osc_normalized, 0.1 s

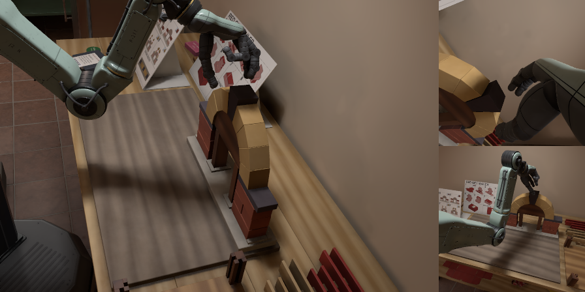R 654 257 404, 48 -26 -84, 66 73 15, 72, tips 19 10 149, 30 101 150, 9 101 150, -13 48 80. Base. Camera 941 -586 926, -25 73 -64, 90 41 12

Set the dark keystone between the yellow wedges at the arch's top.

[-0.066, -0.066, 0.033, 0.053, -0.061, 0.051, -0.25, 0.000, 0.000, 0.000, 0.000, 0.000, 0.000, 0.000, 0.000, 0.000, 0.000, 0.000, 0.000, 0.000, 0.000, 0.000]
